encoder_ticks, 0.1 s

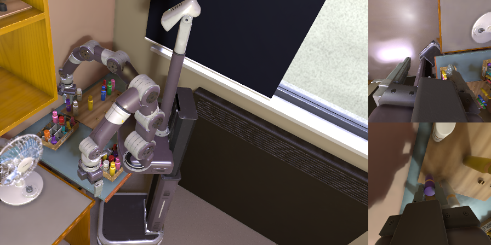R joints 32 53 27 69 0 31 63, 449 -434 91, 0 0 -100, -100 8 0, 27. L joints 37 -9 16 131 0 42 -2, 252 331 355, 1 1 -100, 59 -81 0, 94. Torso joints 839. Base. Camera 191 1021 1426, -24 -69 -69, -97 12 21
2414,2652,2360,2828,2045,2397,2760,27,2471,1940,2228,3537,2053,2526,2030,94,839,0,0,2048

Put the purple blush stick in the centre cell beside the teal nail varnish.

2413,2623,2360,2847,2045,2408,2758,21,2472,1940,2228,3537,2053,2526,2028,94,840,0,0,2048
